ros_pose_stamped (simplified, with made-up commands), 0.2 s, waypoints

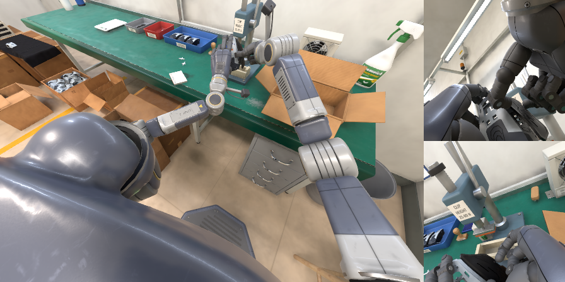R 665 275 202, 9 87 -48, 98 -17 -13, 15, tips 17 26 107, 18 67 107, 6 44 64, -10 42 58, -22 41 52. L 648 309 186, 92 28 -26, -21 -22 -95, 96, tips 15 8 123, 22 -116 119, 3 -108 124, -12 -65 121, -29 -73 110. Camera 93 40 481, 46 30 -83, 54 -84 0
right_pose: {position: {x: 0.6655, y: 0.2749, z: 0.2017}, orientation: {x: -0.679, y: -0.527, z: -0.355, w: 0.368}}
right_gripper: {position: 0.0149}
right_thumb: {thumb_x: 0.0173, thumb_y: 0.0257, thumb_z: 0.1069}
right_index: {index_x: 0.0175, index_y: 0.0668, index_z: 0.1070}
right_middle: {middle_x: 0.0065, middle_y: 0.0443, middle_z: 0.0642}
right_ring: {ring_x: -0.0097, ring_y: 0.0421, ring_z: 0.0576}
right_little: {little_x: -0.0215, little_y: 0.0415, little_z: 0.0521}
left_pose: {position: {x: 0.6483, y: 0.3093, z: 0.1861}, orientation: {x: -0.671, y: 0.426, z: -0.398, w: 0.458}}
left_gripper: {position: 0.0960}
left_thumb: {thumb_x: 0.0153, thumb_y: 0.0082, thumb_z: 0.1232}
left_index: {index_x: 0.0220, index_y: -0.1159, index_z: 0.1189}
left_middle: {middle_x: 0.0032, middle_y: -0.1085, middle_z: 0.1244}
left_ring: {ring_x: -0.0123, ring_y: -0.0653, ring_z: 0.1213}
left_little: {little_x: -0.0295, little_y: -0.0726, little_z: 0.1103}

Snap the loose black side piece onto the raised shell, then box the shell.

right_pose: {position: {x: 0.6657, y: 0.2757, z: 0.2020}, orientation: {x: -0.673, y: -0.527, z: -0.357, w: 0.377}}
right_gripper: {position: 0.0002}
right_thumb: {thumb_x: 0.0177, thumb_y: 0.0286, thumb_z: 0.1051}
right_index: {index_x: 0.0183, index_y: 0.0625, index_z: 0.1050}
right_middle: {middle_x: 0.0065, middle_y: 0.0438, middle_z: 0.0649}
right_ring: {ring_x: -0.0099, ring_y: 0.0415, ring_z: 0.0581}
right_little: {little_x: -0.0208, little_y: 0.0406, little_z: 0.0528}
left_pose: {position: {x: 0.6482, y: 0.3093, z: 0.1861}, orientation: {x: -0.671, y: 0.426, z: -0.398, w: 0.458}}
left_gripper: {position: 0.0904}
left_thumb: {thumb_x: 0.0141, thumb_y: -0.0151, thumb_z: 0.1242}
left_index: {index_x: 0.0201, index_y: -0.0959, index_z: 0.1251}
left_middle: {middle_x: 0.0047, middle_y: -0.0918, middle_z: 0.1261}
left_ring: {ring_x: -0.0122, ring_y: -0.0651, ring_z: 0.1213}
left_little: {little_x: -0.0289, little_y: -0.0733, little_z: 0.1110}
